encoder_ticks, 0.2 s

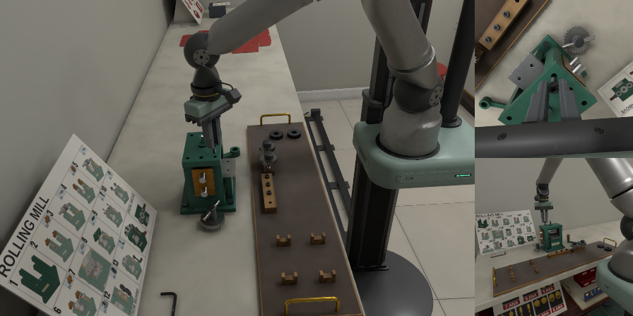R joints 59 29 -26 94 14 61 -138, 149 -521 214, 0 0 -100, 75 -66 0, 12. Torso joints 513. Base. Camera 973 -439 718, -83 -3 -56, 1 100 -7
2719,2372,1751,3116,2207,2742,476,12,513,0,0,2048

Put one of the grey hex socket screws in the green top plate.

2721,2377,1753,3121,2209,2733,475,0,513,0,0,2048
